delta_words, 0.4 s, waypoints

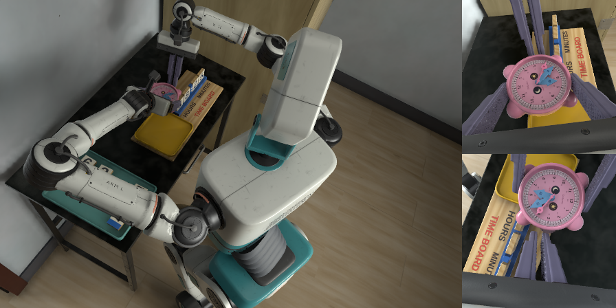R -24 960 859, -6 95 -30, -98 0 22, 8. L -52 958 784, 24 68 69, 94 0 -33, 103. Base. Camera 1072, 16 84 52, 98 -19 0

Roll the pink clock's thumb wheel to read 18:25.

R right 3 away 7 tipaway 0 open 1 L away 1 tipaway 0 close 9 B500500500
